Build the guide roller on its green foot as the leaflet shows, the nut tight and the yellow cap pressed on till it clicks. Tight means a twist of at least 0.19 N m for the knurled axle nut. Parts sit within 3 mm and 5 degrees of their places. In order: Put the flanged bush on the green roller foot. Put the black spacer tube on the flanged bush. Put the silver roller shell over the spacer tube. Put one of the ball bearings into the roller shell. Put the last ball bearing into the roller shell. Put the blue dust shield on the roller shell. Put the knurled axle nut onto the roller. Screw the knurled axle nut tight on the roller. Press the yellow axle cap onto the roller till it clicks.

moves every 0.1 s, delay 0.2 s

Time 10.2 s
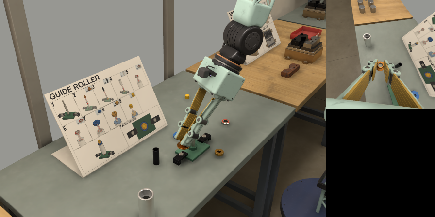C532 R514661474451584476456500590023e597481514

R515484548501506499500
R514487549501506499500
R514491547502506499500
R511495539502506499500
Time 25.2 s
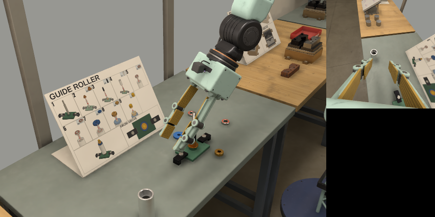C532 R503650453447580471451500587064e601481508

R478532469498498503500
R486537480497499503500
R493533491
R498523498498499503500
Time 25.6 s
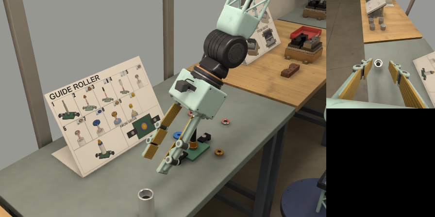C532 R493655438447579468448500585064e594493499

R500514500
R500507500
hold
hold
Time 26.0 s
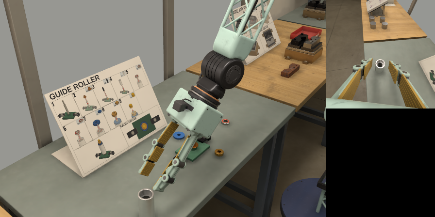C532 R491667434446577466447500585064e589502496

hold
R496511498
R492522496
R490530495
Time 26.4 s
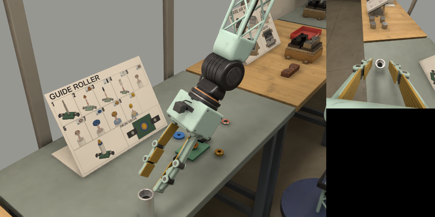C532 R490668434445576466447500585064e589502496

R492527496
R496517497
R499511499
hold
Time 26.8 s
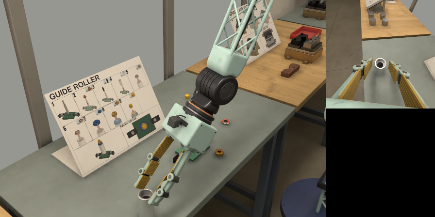C532 R487678433446577466447500585064e584511493

hold
R500501500
hold
R500500500500500500460
R500500500500500500460
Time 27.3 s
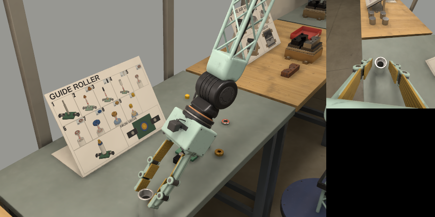C532 R487680432445576466447500585064e583514492

R500500500500500500460
R500500500500500500460
R500500500500500500460
R500500500500500500490
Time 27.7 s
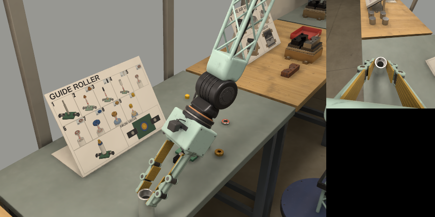C532 R487680432445576466447500585044e583514492

R501499501500500500490
R505492504500500500490
R511482509
R517472519500501500500
R520466528501502499500
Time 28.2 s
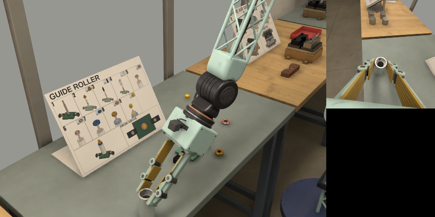C532 R487680433445576466447500585044e584513493

R521466535500503499500
R521468539501503499500
R520470541501503499500
R519471542501503499500
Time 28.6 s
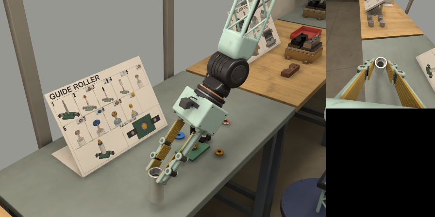C532 R495667443444576467449500586044e590499499

R519471543501504498500
R519472543501504499500
R519472543501504499500
R519471543500505500500
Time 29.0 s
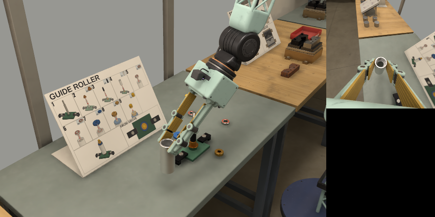C532 R502657459443576469452500588044e596484510

R519472544500505499500
R520475545501505499500
R520479546501505499500
R521483547501505500500
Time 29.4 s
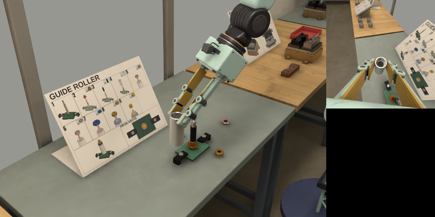C532 R511643479441576472458501591044e604471522

R522488548501506500500
R522493546501506499500
R519497538501505499500
R514499529501504499500
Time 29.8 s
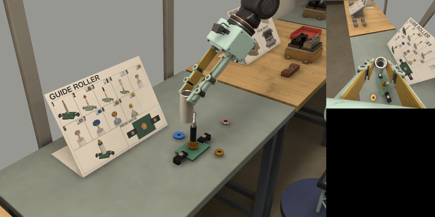C532 R520636498439576476464501593044e611462533

R508500517
R504500509501502499500
hold
hold
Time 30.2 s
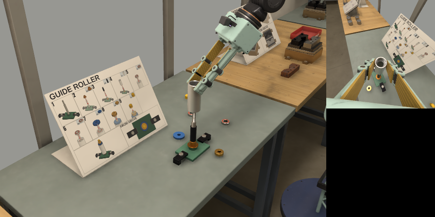C532 R526636510439576479468501595044e613459539

hold
R500509500500500501500
R500520500
R499531500
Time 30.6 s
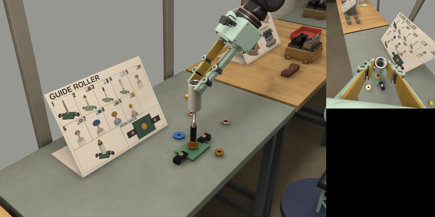C532 R527636511439577480470500595044e614459539

R501536500
R501531501
R501526501
R501523501
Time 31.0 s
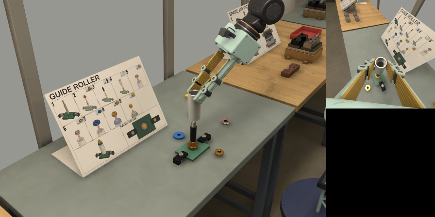C532 R526647511438576480470500595044e604467536

R500524500
R500530500
R501532500
R501528500
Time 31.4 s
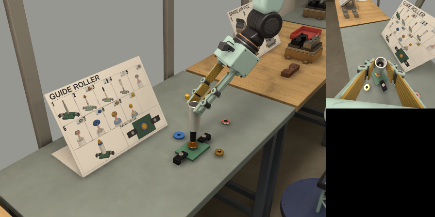C532 R526658511438576480470500595044e594476533

R501520500
R501514500
R500510500
R500508500
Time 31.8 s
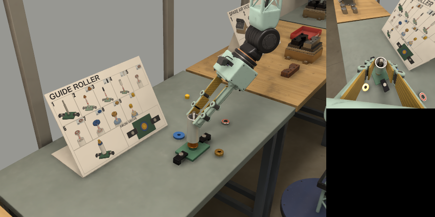C532 R527669511438576480470500595044e585487530

R501506500
hold
hold
hold
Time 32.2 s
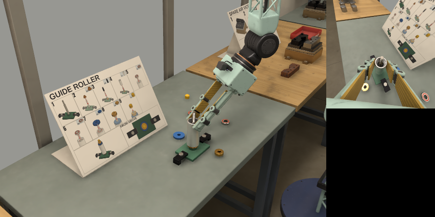C532 R527673511438576480470500595044e583491529

hold
hold
R500500500500500500516
hold
hold
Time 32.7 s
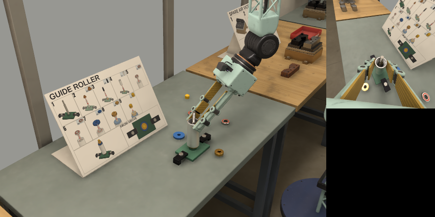C532 R527673511438576480470500595044e583491529

hold
hold
hold
R501499501
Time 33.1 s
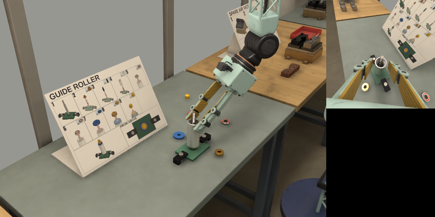C532 R527673511438576480470500595060e583491529

R508493503
R516485506
R527476511500501500500
R531473518500502499500
R526482531501504498500
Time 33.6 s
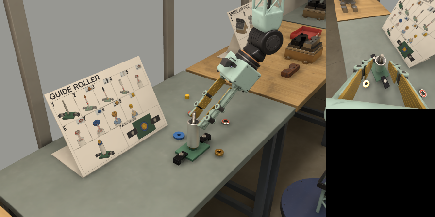C532 R531669513438576480470500595060e585488530

R516497543501506496494
R502514548501507495500
R492523548501508495500
R486527546501508495500
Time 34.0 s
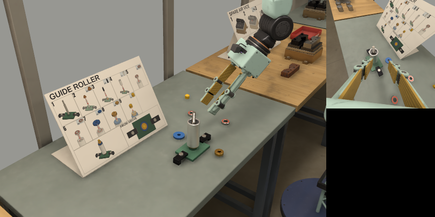C532 R540664527440578485476500597059e590479537

R485528546502508495500
R487527547502509495500
R489527547501509496500
R490525547501509496500
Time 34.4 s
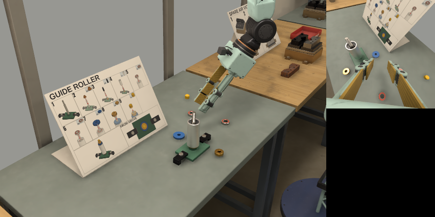C532 R535675546444582492486501599054e581486551

R492523546501508497500
R496517538502507497500
R499512529502506498500
R501506517
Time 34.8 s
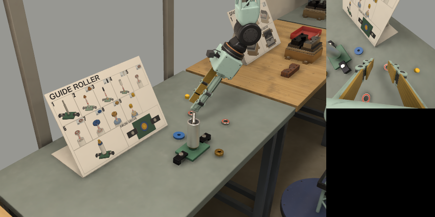C532 R531684563447585497496501600054e574494566

R501503509501502500500
hold
R500500500
hold
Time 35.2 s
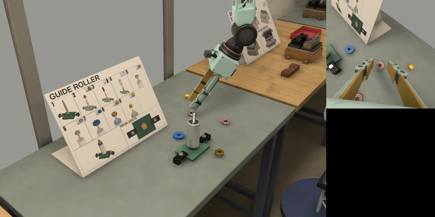C532 R531688572449586500502501600054e572497572

hold
R496508500
R492516500
R492520500
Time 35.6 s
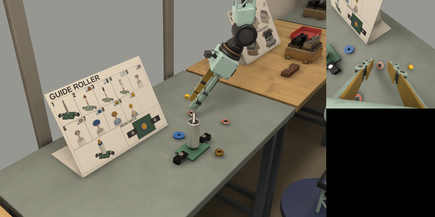C532 R530688572449586501502500600054e572497571

R495517500
R499512500
R499507500
R500503499
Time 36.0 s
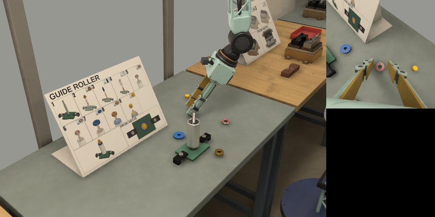C532 R528695572449586501502500600054e567504571

hold
hold
hold
R500499501500500500460
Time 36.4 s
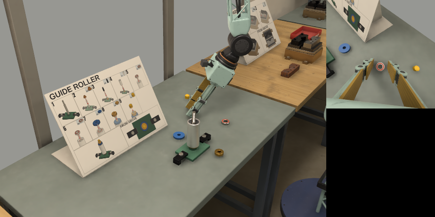C532 R528697572449586501502500600054e566506571

R500500501500500500460
R500500500500500500460
R500500499500500500460
R500500500500500500464
hold
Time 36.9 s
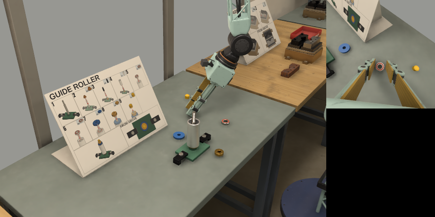C532 R528697572449586501502500600036e566506571

R500498500
R500489498
R500478495
R499466485500498500500
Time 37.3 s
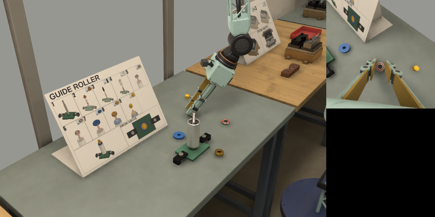C532 R528696572449586501502500600032e566506571

R498459475500496500500
R497458466500494499500
R497460462500494499500
R496462460500493500500
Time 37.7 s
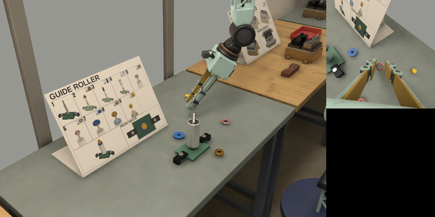C532 R527684566448586500499500600032e574494566

R496462459499493500500
R496463458499493500500
R496466457499493500500
R496471453499492500500
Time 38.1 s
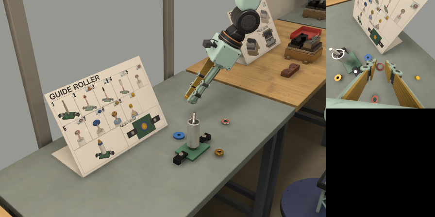C532 R526668550449586496490499600032e588478555

R496476451499492500500
R496483448499491500500
R496489449499492500500
R495495457498493501500
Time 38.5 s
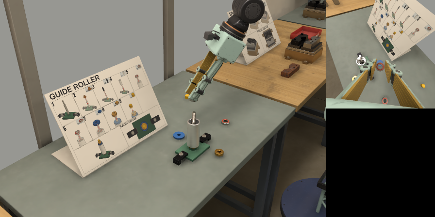C532 R525656534450586492482499598032e599469545

R497499468498495501500
R498500481498496501500
R499500490
hold
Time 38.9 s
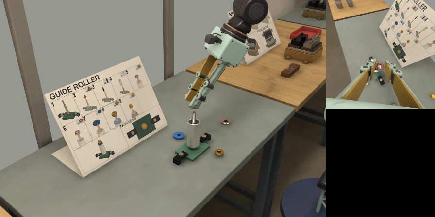C532 R524652513451586486472499596032e603468536

hold
hold
R500507500
R500515500
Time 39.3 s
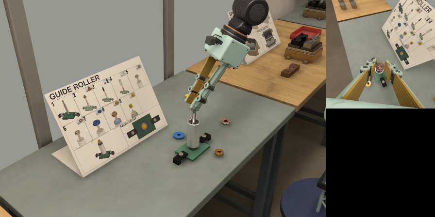C532 R524652510451586484470500595032e603468535

R499522500
R500525500
R500522500
R501518500
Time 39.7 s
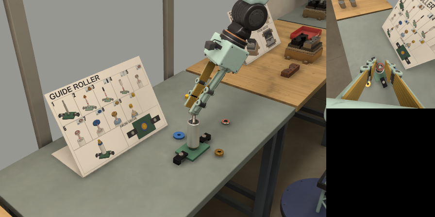C532 R524657510451586484470500595032e598472534

R501511500
R500506500
R499503500
hold
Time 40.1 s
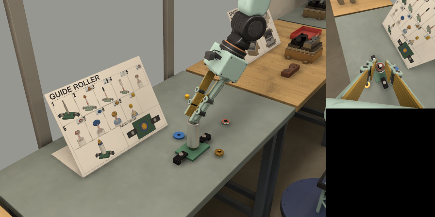C532 R524665510451586484470500595032e593478532

R500500500
hold
R500500500500500500519
hold
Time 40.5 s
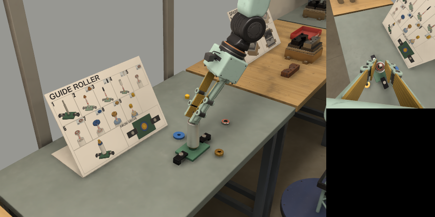C532 R524666510451586484470500595032e592479532

hold
hold
R501499501
R507494503
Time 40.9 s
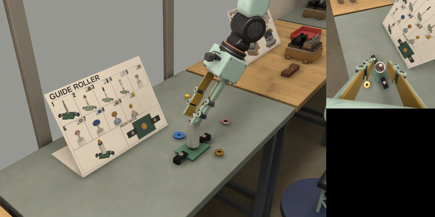C532 R524666510451586484470500595052e592479532

R516486505
R527477509500501500500
R536475514500503500500
R538484521500508499500
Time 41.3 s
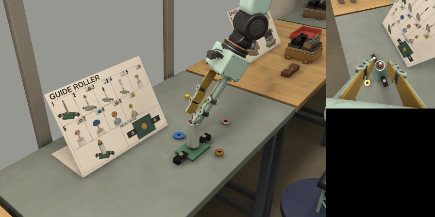C532 R527663511451586484470500595052e595476533

R537498526501514499503
R528513528501517499503
R521522527501518499503
R515528526501519498500
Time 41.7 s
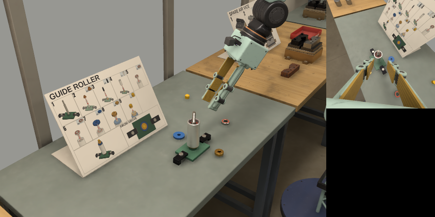C532 R542656520449586489480501598052e603468535

R513530525502520498500
R513529524502520499500
R513530524502519499500
R514530526502519499500
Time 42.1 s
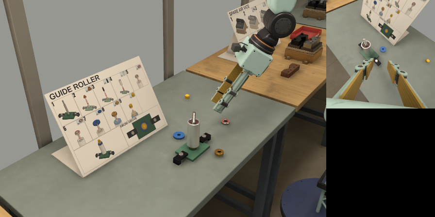C532 R549666531450586502506502600055e596475531

R515529527501519499500
R518528529501519499500
R519527529501518499500
R519521526502515499500
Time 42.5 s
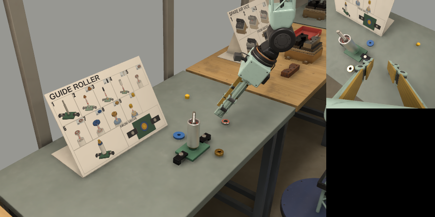C532 R554678541453587515532501595055e587487526

R516514521502511500500
R511508513501506500500
R506505506501503499500
hold
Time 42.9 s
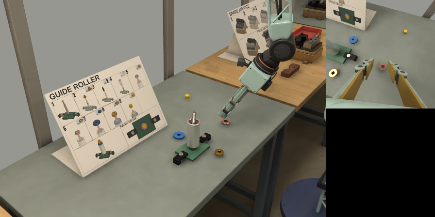C532 R561686552457587524551501586055e580496525

R501501500
hold
hold
R496507502500501500500
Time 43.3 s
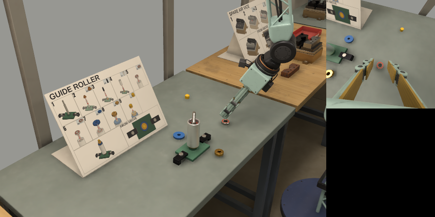C532 R563688553459587526553500585055e579498525

R493515505
R493520505500501500500
R496518503
R498512501
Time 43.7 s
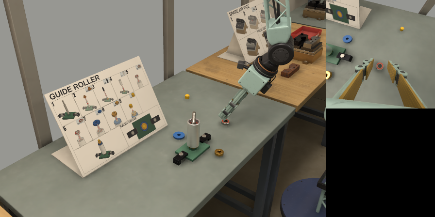C532 R562690554459587526554500584055e576501525

R499507500
R500503500
hold
hold
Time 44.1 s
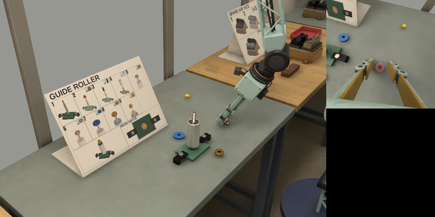C532 R560696555459587527555500584055e572507525

hold
R500500500500500500460
R500500500500500500460
R500500500500500500460
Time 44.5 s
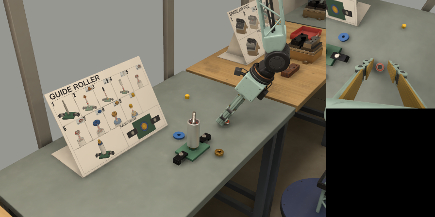C532 R560697555459587527554500584055e572507525

R500500500500500500460
R500500500500500500461
hold
R501498499
